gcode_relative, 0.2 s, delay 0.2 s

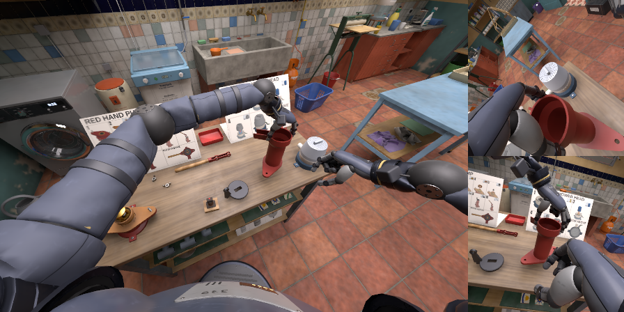R 412 -232 241, 1 44 -90, 96 24 13, 17, tips 15 24 124, 15 70 125, 6 43 75, -10 40 66, -21 39 59. L 608 -141 221, 7 3 -100, -36 93 0, 85, tips 16 3 125, 24 -98 126, 6 -98 125, -10 -43 56, -22 -41 51. Base. Head 5 50. Camera 130 5 647, 64 5 -77, 8 -100 0

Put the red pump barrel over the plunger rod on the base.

T1 G91 G1 X0.0 Y0.0 Z0.0 A0.0 B0.0 C0.0 S17.1
T2 G91 G1 X-9.0 Y19.0 Z25.3 A0.2 B0.0 C8.0 S70.6
